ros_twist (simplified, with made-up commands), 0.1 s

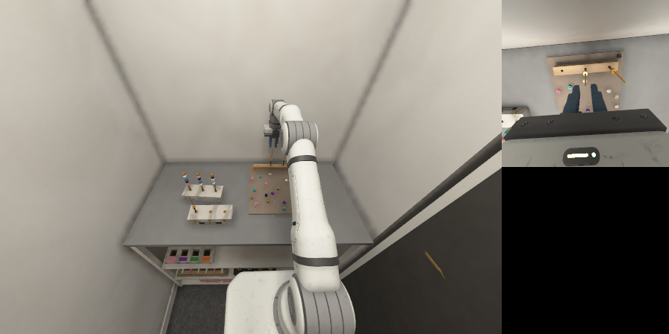R 780 -1 1049, 1 0 -100, -2 -100 0, 20. Base. Camera 6 148 1617, 72 -2 -69, -3 -100 0

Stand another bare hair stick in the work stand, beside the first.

twist: {linear: {x: 0.000, y: 0.000, z: -0.114}, angular: {x: 0.00, y: 0.00, z: 0.00}}
gripper: {position: 0.020}
cmd_vel: {linear: {x: 0.000, y: 0.000}, angular: {z: 0.00}}
